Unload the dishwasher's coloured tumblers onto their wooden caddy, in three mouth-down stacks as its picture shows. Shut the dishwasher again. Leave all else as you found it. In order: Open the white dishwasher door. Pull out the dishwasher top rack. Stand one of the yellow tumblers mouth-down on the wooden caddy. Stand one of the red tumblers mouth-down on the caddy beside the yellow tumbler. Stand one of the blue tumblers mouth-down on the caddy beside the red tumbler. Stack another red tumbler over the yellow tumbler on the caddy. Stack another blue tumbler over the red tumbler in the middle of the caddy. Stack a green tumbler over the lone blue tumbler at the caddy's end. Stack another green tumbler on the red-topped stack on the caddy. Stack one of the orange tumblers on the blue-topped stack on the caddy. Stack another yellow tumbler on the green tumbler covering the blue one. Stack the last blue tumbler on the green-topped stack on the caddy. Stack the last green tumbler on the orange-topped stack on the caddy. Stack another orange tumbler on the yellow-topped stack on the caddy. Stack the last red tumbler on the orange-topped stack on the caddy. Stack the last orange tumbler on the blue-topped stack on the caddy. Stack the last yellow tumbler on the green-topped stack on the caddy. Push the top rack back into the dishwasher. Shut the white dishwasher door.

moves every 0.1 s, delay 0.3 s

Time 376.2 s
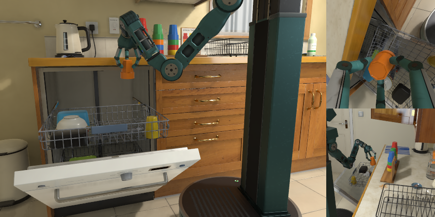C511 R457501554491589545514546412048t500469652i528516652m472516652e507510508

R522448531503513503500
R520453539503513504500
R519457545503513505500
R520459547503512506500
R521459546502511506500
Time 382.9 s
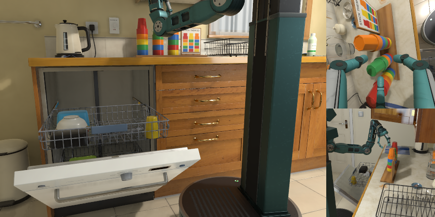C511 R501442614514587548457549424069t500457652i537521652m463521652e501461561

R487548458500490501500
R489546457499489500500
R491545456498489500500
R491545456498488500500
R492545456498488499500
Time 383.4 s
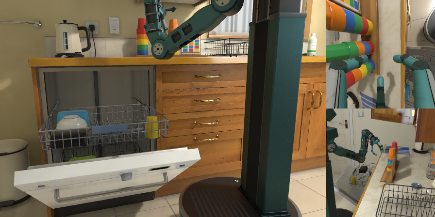C511 R492467592503585552469550420069t500457652i537522652m463521652e499488541

R492545455497487499500
R493544455496487499500
R493545455495487499500
R494544456495488500500
R494544455494488500500
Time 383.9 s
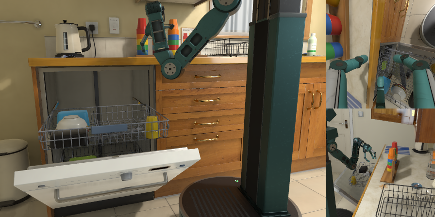C511 R487491568492587549488548413069t500457652i537522652m463521652e509510520

R495543455493487499500
R496542454492487499500
R498541453491487500500
R500540452490487500500
R504538451488487500500
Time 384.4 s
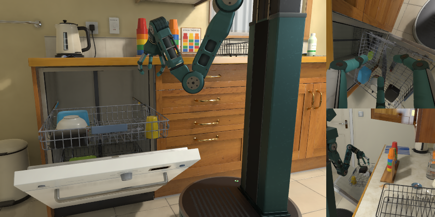C511 R483514544483591537510539409069t500457652i537522652m463521652e529523505

R507537450487488500500
R509537453487489500500
R509538459488491500500
R507537473492494500500
R504533487495497500500
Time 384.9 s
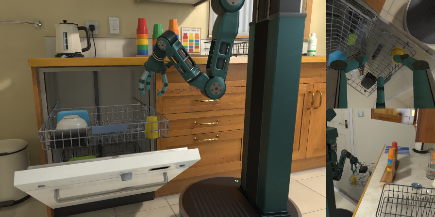C511 R484535517476596514531521407069t500457652i537522652m463521652e549529500

R501520496
R500507499
R500501500500499500500
hold
hold
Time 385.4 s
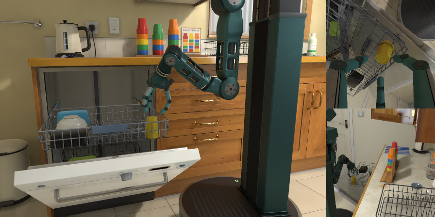C511 R486551507475597502537512408069t500457652i537522652m463521652e563529502

R499508502t500502500i498499500m502499500
R499517502500501499500t500504500i496498500m504497500
R499522502t500504500
R500521501501500500500t500504500i496498500m504497500
R500518500t500504500i496498500m504497500
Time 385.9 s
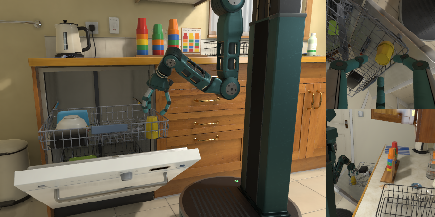C511 R486553507476597502538512408068t500458652i537521652m464521653e564529503

R500514500t500504500i496498500m504497500
R500507500t500504500i496498500m504497500
R500502500t500504500i496498500m504497500
Rt500504500i496498500m504497500
Rt500504500i496498500m504497500
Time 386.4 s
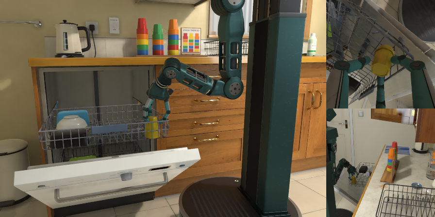C511 R486563508476597503538512408054t500464652i531518652m470517653e567529503

Rt500504501i501500500m500500499
Rt500499500i499499499m502499499
Rt500504499i493496498m507496498
R500499500t500508497i487492496m513493496
R500492501t500511496i485491494m515491494
R500483502
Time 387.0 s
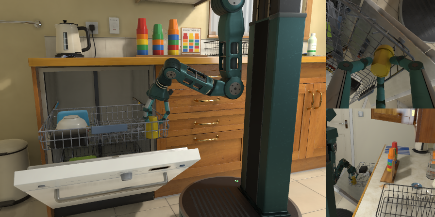C511 R486563507476597503538512408048t500468653i529517652m472516652e568529504

R501472503i486492495
R501463504
R499458503
R495457503500499499500
R484462511501497499500
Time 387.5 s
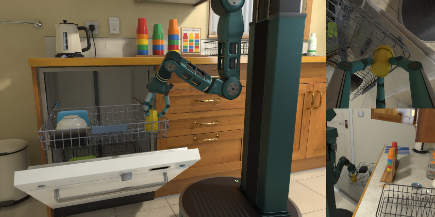C511 R486554508476597503538512408044t500470652i527516652m475515652e565529503

R473466521502494500500
R468466532501491501500
R468464539500489502500
R471461542500487505500
R475458543500486507500
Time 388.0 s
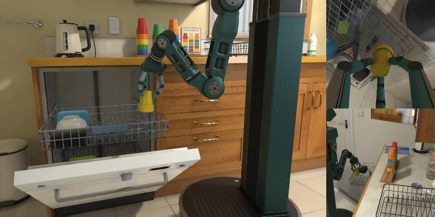C511 R478533515476597503544513411044t500470652i527516652m475515652e547528501

R480455543500485510500
R484454542500485512500
R488451540500485514500
R492448538499486514500
R497446536498487514500
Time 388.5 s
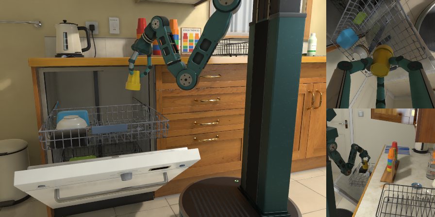C511 R465511538465594495563519424044t500470652i527516652m475515652e525521514

R500445534498488513500
R503445533498490510500
R505445533498492508500
R507448536498495505500
R509451540499498503500
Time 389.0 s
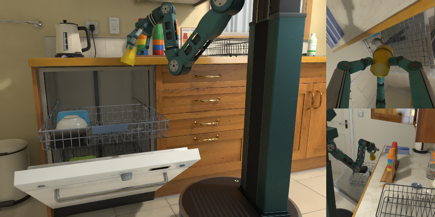C511 R462486556448584485572533439044t500470652i527516652m475515652e518507541

R510452543m513492495
R512453543500501500500
R514453542500502499500
R515452541499504499500
R517451539498505499500
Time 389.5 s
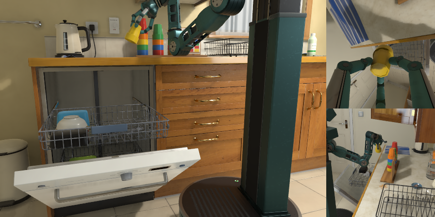C511 R467456578443579478574538444044t500470652i527516652m475515652e520484566

R519451537498507498500
R521451537498509497500
R522453537498511496500
R521461540498515492500
R518471543499520489500
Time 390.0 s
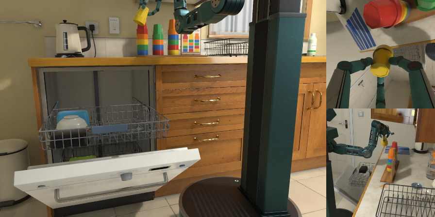C511 R477430599444580481570533437044t500470652i527516652m475515652e528456580

R514484539500522486500i487491494m512492495
R511495534501522484500i487491494
R510505527502521483500i487491494
R511513522502519483500i487491495m512492495
R508523515502514487500t500511496i487491495m512492495
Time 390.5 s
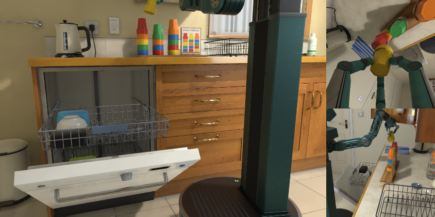C511 R487415620455589493552520417044t500470652i527515652m475515652e533427581

R505528508502508492500i487491495m512492495
R502521503501503496500i487491495m512492495
R500508501501501498500i487491495m512492495
Ri487491495m512492496
Ri487491495m512492496
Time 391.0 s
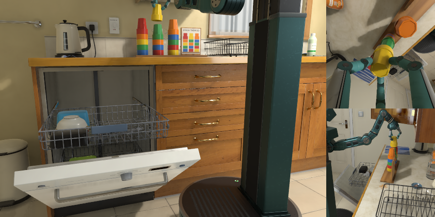C511 R493424629476597504533512406044t500470652i527516652m475515652e527425579

R500501500i487491495m512492496
R501508500499500498500i487491495m513492495
R502516500499500496500i487491495m513492495
R501523499i487491495
R500526499i487491495
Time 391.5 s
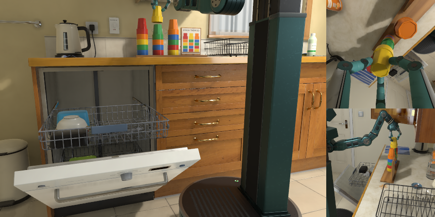C511 R493425629477597504533512406044t500470652i527516652m474515652e526428579

R500526500i487491495
R500523500i487491495
R500518500i487491495
R500512499i487491495
R500506499i487491495
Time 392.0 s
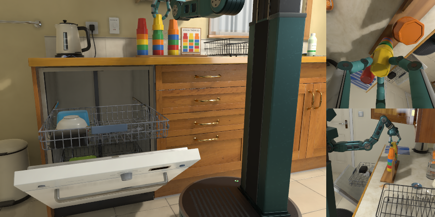C511 R493438629480598504533510406044t500470652i527516652m474515652e525439580

Ri487491495m512492495
Ri487491495m512492495
Ri487491495m512492495
Rt500508497i490493496m509494496
R500499500t500503499i497498499m503498499
Rt500499500i501500500m499500500
R501498500t500499500i501501500m499501500
R500496500t500498500i501501500m498501500
R500488500t500498500i502501500m498501500
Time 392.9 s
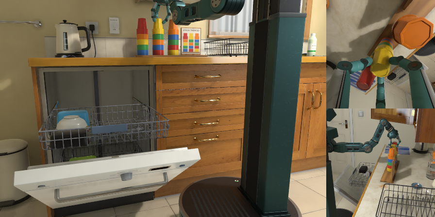C511 R493442629480598504533510406045t500469652i528516652m474515652e525444580

R499479499t500496500i503502500m497502500
R494472498501501504500t500497500m496502500
R486471495503501509500
R476477490505503515500t500499500
R469486483506505520500
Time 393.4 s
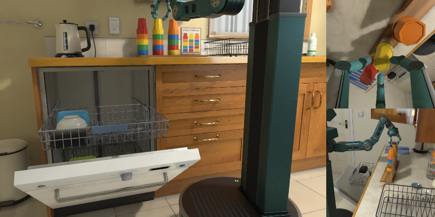C511 R493436629480598504533510406053t500465652i530518652m471517653e525439580

R465499475505506524500
R465509467504507526500
R468517460502509526500
R470523455499511525500
R474532453495512524500
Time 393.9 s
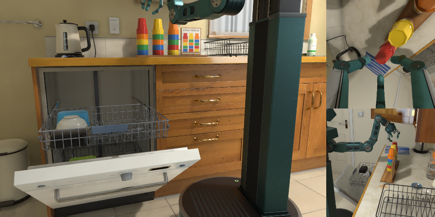C511 R477428621449585516519528406056t500464652i532518652m468518653e521444578

R477540453492513523500
R482544454489514521500
R485547454486514519500
R488547454484513517500
R489547454482513517500
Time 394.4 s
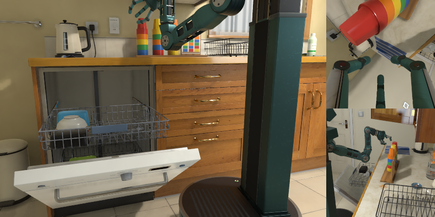C511 R462443598422556527484525404056t500464652i532518652m468518653e510477562

R490547455481513517500
R491546455481513516500
R492546454481512516500
R492545455481512516500
R492545455480512516500
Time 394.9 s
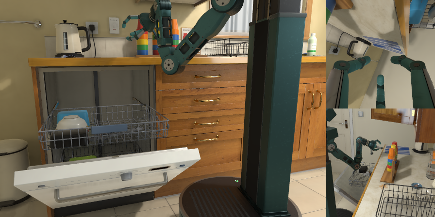C511 R455468574414537534459486410056t500464652i532518652m468518653e510505533

R491545455480512515500
R491545456480512515500
R492544456480512515500
R493543456480511515500
R493542456479512515500
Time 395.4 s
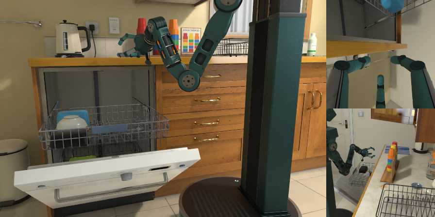C511 R450491550413525543451445433056t500464652i532518652m468518653e526522509

R493541455479512514500
R494541454479513512500
R495540453478514511500
R496538453477514510500
R497536453477515508500
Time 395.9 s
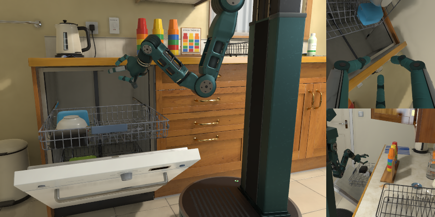C511 R446514526418519554459414468056t500464652i532518652m468518653e538526499

R498533453477516506500
R500530453477516504500
R502529453477517501500
R504527454478518498500
R505526457479518495500
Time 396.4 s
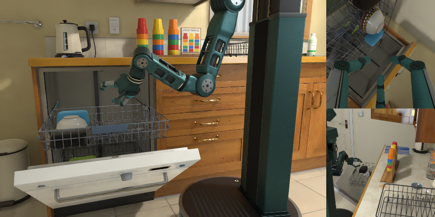C511 R444534501432531566472405515056t500464652i532518652m468518653e535525491

R508527461480517491500
R510528467481516488500
R512531474483515486500
R513534480486513486500
R509536488491508490500
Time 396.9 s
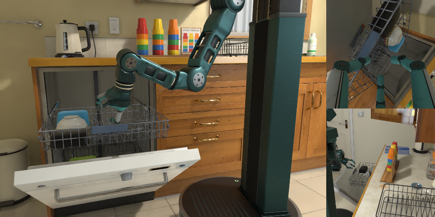C511 R447549478458560568478421557056t500464652i532518652m468518653e524518481

R504534495496503495500
R501521500
R500507501
hold
R500500500
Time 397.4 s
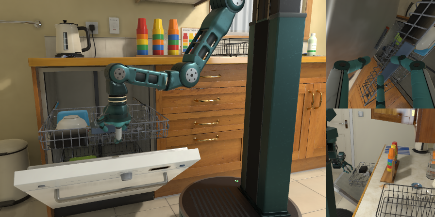C511 R452567470480576561476436573056t500464652i532518652m468518653e518514479

R499500501
R496500508
R493500518501500501500
R491501525502500501500
R490501529503499501500
R487501537504499501500
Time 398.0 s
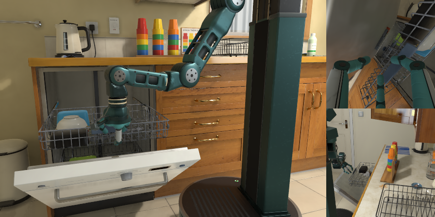C511 R452568472480577561476436573056t500464652i532518652m468518653e518514480

R485501544505499502500
R482501552505499502500m498501501
R481501558506498502500m497502501
R480501561506498502500
R480502561506497502500m496502501
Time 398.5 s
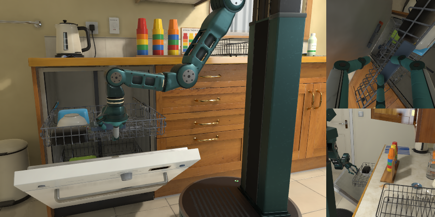C511 R446569489478573565477431569055t500464652i532518652m470517652e517516486

R480502561506497503500
R481501561506496503500m496502501
R481501561506496503500m496503501
R481501561506495503500
R481501560505494503500m495503501
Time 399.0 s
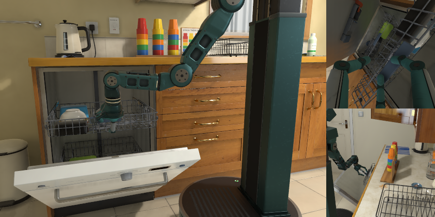C511 R437569521472564571477424560055t500464652i532518652m470518652e514515497

R481501560505493503500
R482501560505491503500
R483501558505490503500
R485501552505491503500
R487501545504491503500m496502502
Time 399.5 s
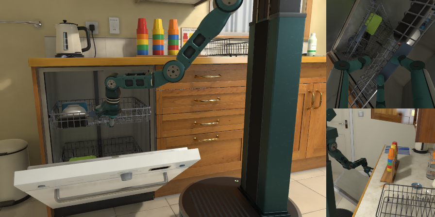C511 R427570553462555574476417550056t500464652i532518652m469518652e509511510

R490501536502492503500
R492501528501493503500
R494501520501495502500
R496500514501497501500m499501500
hold
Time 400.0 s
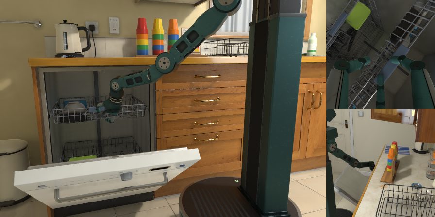C511 R420570579447547571473412538058t500464652i532518652m466519653e503503524

R500499503m498501500
hold
hold
R501500493t500502500i498499500m500500501
R504500485t500504500i496498500m503498501
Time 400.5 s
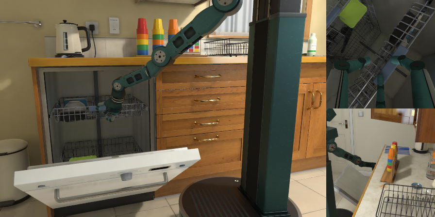C511 R418570585443545569473411536056t500464652i532518652m468518652e499497529

R512501475
R520499468t500504500i496498500m505497499
R530499461t500504500i496498500m505497499
R537498456501500499500t500504501i496498500m505497500
R542498454t500504500i496498500
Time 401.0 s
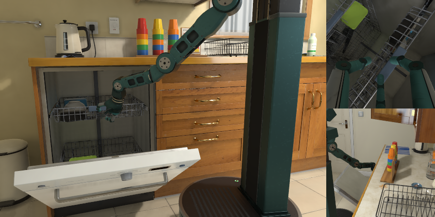C511 R420570580443545569473411536050t500467652i529517652m471517653e506506524

R546498453501500499500t500504500i496498500m504498500
R548498453501500499500t500505500i496498500m505497500
R548498453502500499500t500505500i496498500
R548498454502500499500t500505500i496498500m504497500
R548498455501500498500t500505500i496498500m505497500
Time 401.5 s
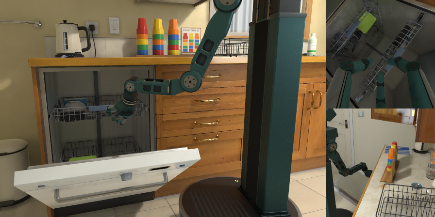C511 R439569557443546569471411535038t500473652i524514652m477513653e531524509

R548498455t500505500i496498500
R548498455501499499500t500505500i496497500m505497500
R549497455501499499500t500505500i496497500m505497500
R549497455500499498500t500505500i496497500m505497500
R549498456500499498500t500505500i495497500m505497500
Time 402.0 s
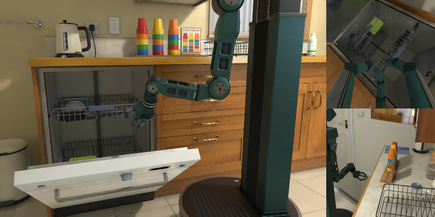C511 R461568534444546569469411534025t500480652i519511652m483510653e556529502

R550498457500498499500t500505500i495497500m505497500
R552499458499497500500t500505500i495497500m505497500
R553500461498496500500t500505500i495497500m505497500
R554504466497495500500t500505500i495497500m505497500
R554508472497493501500t500505500i495497500m504498499
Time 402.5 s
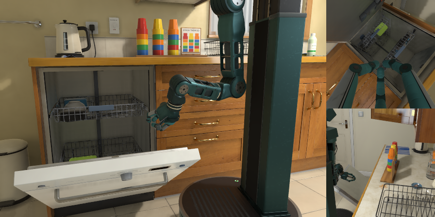C511 R489566508443547567465412532008t500488652i512507653m490506653e572529509

R553516479498491502500t500504498i495497497m506497496
R550524485499491503500t500506497i493496496m508496496
R548532489499491503500m507496496
R545541489501490504500
R539550487502489504500m507496496
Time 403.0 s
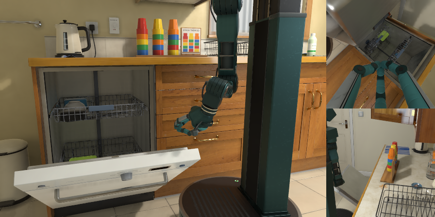C511 R517569490434548558464412531000t500492654i507504654m493504654e569526525

R528556481503490504500
R516557476504491504500
R503552474504492503500
R493545475503493502500
R484535479502494502500
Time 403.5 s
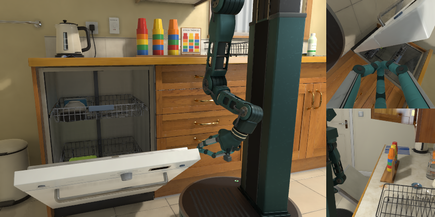C511 R537591482421540546466408522000t500493653i507504653m494504654e555528518

R479528481503495503500t500505497m506496496
R476520486503496503500
R476512490502498503500
R480500499503501503500
R485489507504505504500t500504498
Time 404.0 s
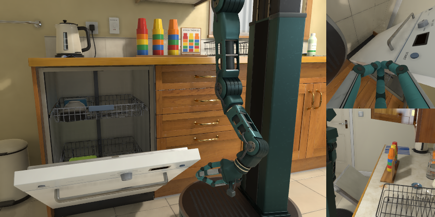C511 R532613470413531539471405511000t500493653i507504653m494504654e564529492

R490484511503507504500
R495482511501506504500m506497497
R496478513501506504500
R494475516502508504500
R489469521503510504500
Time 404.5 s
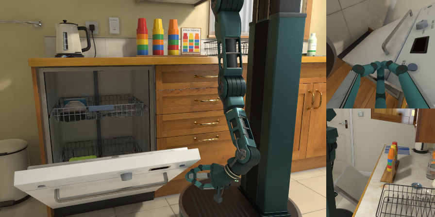C511 R522611470413523544478403507000t500492653i507504653m493504653e563528485

R487463526503512504500
R483457533504513504500i494497497m504497497
R480454538505515504500
R478453542505516503500t500504498
R477454544505516503500
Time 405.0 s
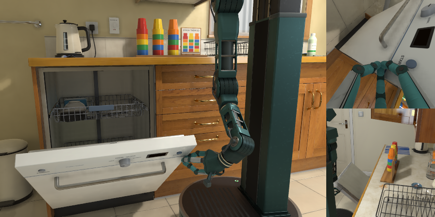C511 R519597480421517559485401507000t500492653i507504653m494503653e561529499

R477457547505516502500
R477460548505515501500
R476462549505515500500i495497497
R476464551505515500500t500503498m504498498
R476467552505514499500
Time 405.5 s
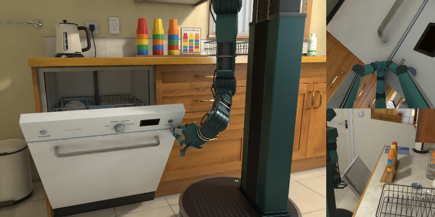C511 R510576500438509578491401504000t500492653i507504653m494503653e566528514

R477469553505513498500
R477472555504510498500t500503498
R477474557503506499500m503498498
R478477559502503499500
R478479560501502500500i496498497
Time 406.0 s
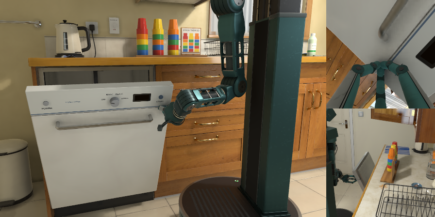C511 R498555530464503593489401499000t500492653i507504653m494503653e573528509

R479483558t500503498
R480486557501501500500
R482490552
R484492545500500499500
R488495535
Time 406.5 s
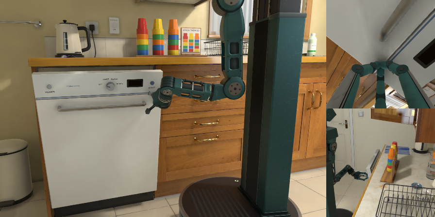C511 R488543561471500596488401497000t500492652i507504652m494504652e568529502

R491497526i496498498m503498498
R494499518
R495500512
R497500509m503498498
R498500507
